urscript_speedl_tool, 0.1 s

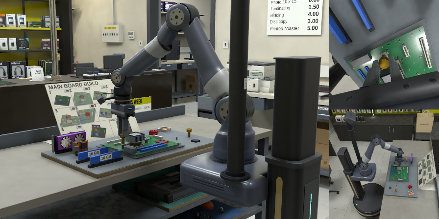R -165 374 1601, -1 100 0, -58 0 82, 22. Base. Camera 469, 0 17 99, 100 0 0

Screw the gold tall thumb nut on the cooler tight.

speedl(in_tool([0.000, 0.000, 0.000, -0.01, 0.01, 0.42]), a=5)
rq_move(226)
set_base([0.000, 0.000, 0.00])
